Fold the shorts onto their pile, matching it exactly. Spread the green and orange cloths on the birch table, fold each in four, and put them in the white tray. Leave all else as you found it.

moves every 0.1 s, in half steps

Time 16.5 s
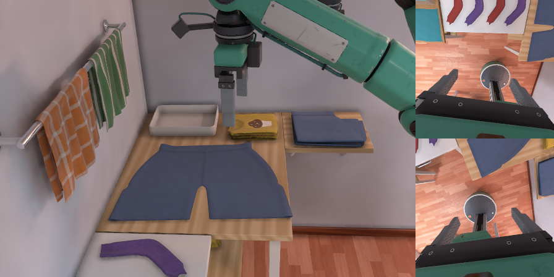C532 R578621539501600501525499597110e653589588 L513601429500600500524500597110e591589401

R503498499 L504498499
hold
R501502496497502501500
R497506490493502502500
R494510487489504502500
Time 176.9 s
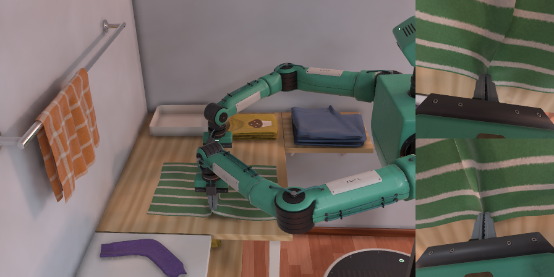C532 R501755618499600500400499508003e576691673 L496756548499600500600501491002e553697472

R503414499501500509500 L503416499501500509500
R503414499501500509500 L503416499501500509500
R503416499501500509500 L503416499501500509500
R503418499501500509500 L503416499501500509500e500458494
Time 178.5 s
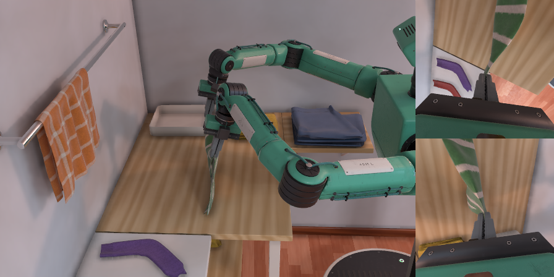C532 R491703615471596496405471489003e579669674 L499704548470595496595530511002e554671467

R445490480499466508500 L526492503498466506500
R445492480499466508500 L526492503498464506500
R444490479497464508500 L525490503498464506500
R445492480498464506500 L525490503500466506500e500476517
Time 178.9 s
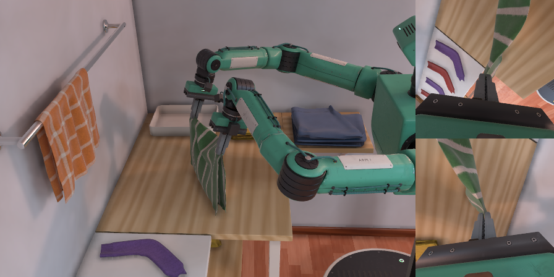C532 R479702611469594487412466466003e574670666 L504702548468594487588534534002e554668470

R445490480498466506500 L526492503501466504500e505460517
R451492482499468508500 L526492503499468504500e506458517
R471494487500480506500 L516494502499478504500e503476514
hold
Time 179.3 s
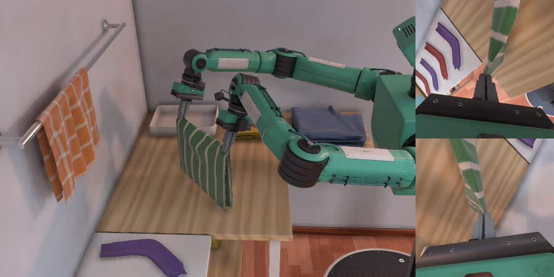C532 R469700608469593479423463448003e569671656 L508701549469593479577538551002e555661473

R501498498 L503498499
R502498501500500500500
hold
L503498499
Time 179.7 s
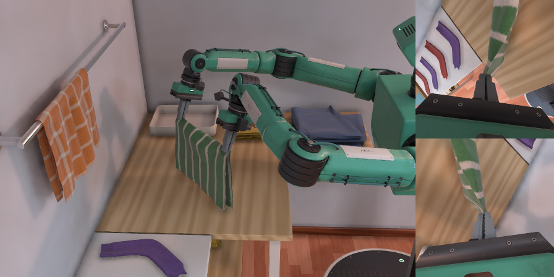C532 R468700607469593479423463448003e569671656 L508701549469593479577538552002e555661473

hold
B501501500
B508505500
B520511500
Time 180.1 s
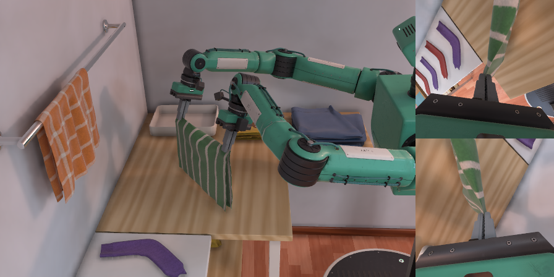C532 R468700607469593479423462448003e567671655 L508701549468592479577538552002e554661472

B532518500
R494506494 B539522500
B541523500
B537521500
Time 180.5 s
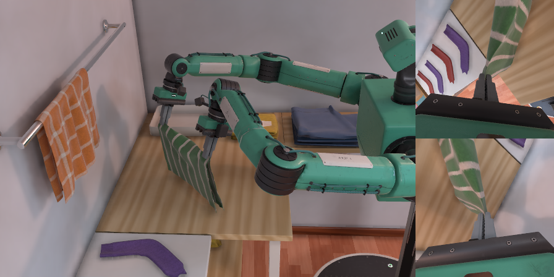C532 R451701599469593479423463448003e551671647 L490702541469593479577537552002e538661465

B528516500
B515509500
hold
hold
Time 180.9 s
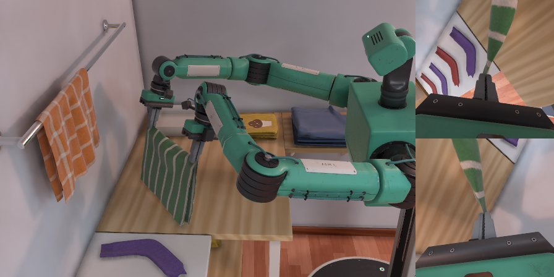C532 R443701596469593479423463448003e544671645 L483701537469593479577538552002e530660461

hold
hold
hold
hold
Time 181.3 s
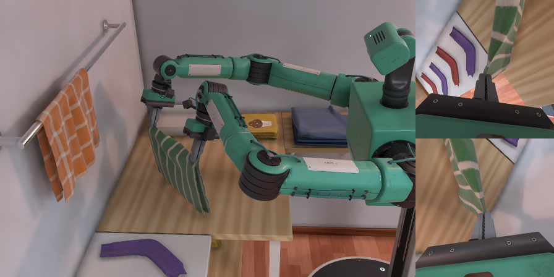C532 R443701596469593479423463448003e544671644 L483701537469593479577538552002e530661461

hold
hold
hold
hold
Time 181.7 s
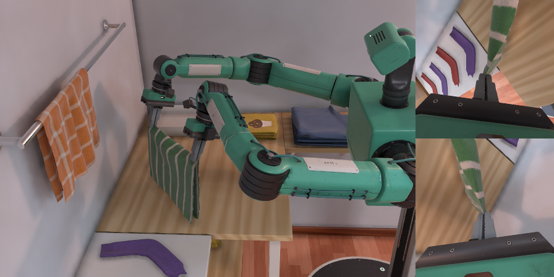C532 R444700596469593479423463448003e544671644 L483701538469593479577538552002e530661461

hold
hold
hold
hold
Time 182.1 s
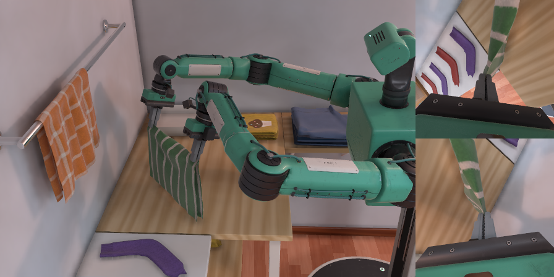C532 R444700596469593479423463448003e544671644 L483701538469593479577538552002e531661461

hold
hold
hold
hold
